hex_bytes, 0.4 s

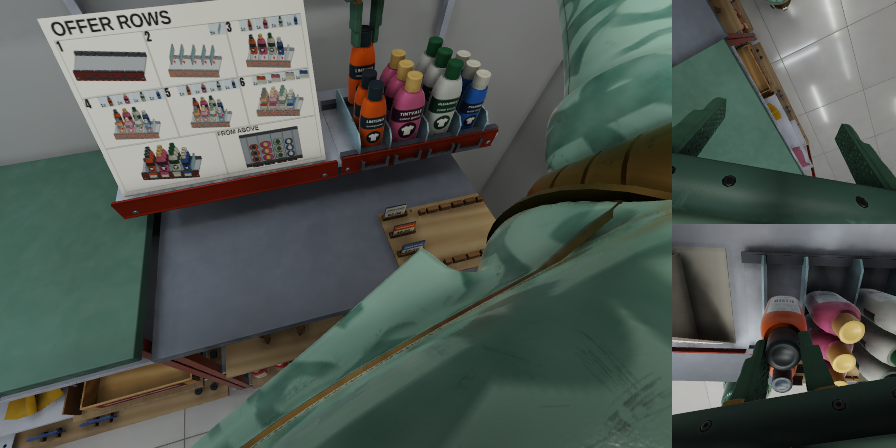R 55 279 612, 0 100 1, 87 -1 50, 29. L -474 106 -103, -1 100 0, -40 0 -92, 110. Base. Head -41 56. Camera 1456, 0 83 55, 100 0 0

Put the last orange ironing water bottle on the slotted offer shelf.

7C77F9A0A8277F27FEFFD800800800800800800000800800800800800
